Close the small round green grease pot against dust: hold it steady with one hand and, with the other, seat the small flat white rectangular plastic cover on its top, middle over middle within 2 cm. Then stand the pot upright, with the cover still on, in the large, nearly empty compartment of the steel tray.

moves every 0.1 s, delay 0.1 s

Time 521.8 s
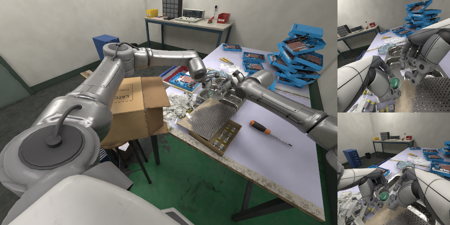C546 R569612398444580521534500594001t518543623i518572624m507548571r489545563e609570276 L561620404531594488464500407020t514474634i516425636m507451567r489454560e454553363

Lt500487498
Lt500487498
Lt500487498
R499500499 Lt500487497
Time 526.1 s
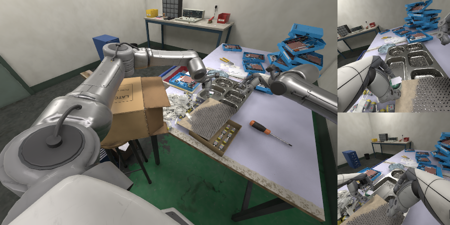C546 R591600384444580521534500594014t516529622i518573624m507547580r489543571e627562261 L561620404531594488464500407021t514475634i517426635m507452570r489454562e454553363

R500499498 L510501512t498490498
L516503519t498489498m500500499r500500499
L519504525t499489498m500500499
R500499498 L521508527t499487497i502512497
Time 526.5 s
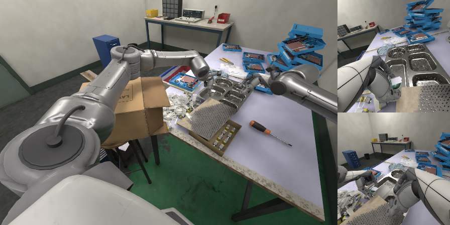C546 R591600384444580521534500594014t516529622i518573624m507547580r489543571e627562261 L566621411530594487464499407020t514475634i516426636m507452569r489454561e459556363

L520513526t499487497i502513497
L514520518t499487497
L508525509t499487498
L503524503t499487498
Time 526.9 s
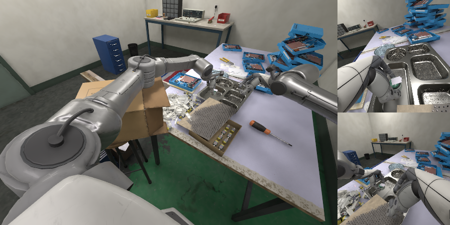C546 R591600384444580521534500594014t516529622i518573624m507547580r489543571e626562261 L573629421530594487464498407020t514475634i517426636m507452568r489454561e473564361

L500521500t499487498
L499516498t499487497
L499511498t499487497
L500505498t499487497
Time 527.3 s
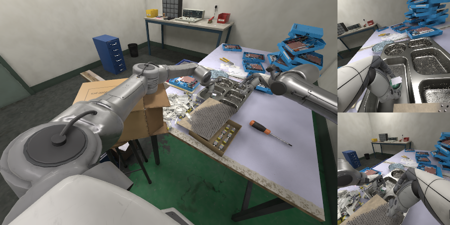C546 R591600384444580521534500594014t516529622i518573624m507547580r489543571e627562261 L574638421530594488464499407020t514475635i517426636m507452568r489454561e476570360

Lt499487497
Lt499487497
Lt499487497
Lt499490498i501510498
Lt499496499i500504499
Lt500501500i500499500
hold
Li500499500
Lt500501500i500499500
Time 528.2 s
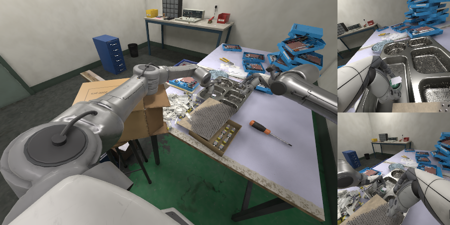C546 R591600384444580521534500594014t516529622i518573624m507547580r489543571e627562261 L574639421531594488464500407023t514477634i517424636m507452568r489454561e476571360

Lt499503500i500498500
Lt499506500i500494500m500501503r500501503
Lt499505500i500494500m500501506r500501506
Lt500502500m500500506r500501506
Lm500500507r500501506
